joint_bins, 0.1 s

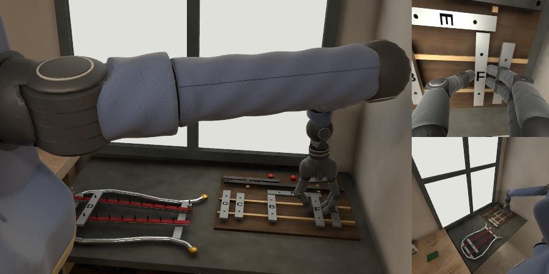R joints 100 68 -126 84 -64 1 -165, 694 -732 37, 0 -9 -100, 2 -100 9, 22, tips 0 -23 177, 15 22 178, -15 22 179. Torso joints 765. Base. Camera -580 -538 827, 90 11 -41, 13 -99 2

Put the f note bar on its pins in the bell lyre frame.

130 129 128 129 126 128 128 7 128 131 125 128 125 126 128 125 126 128 128 128 128
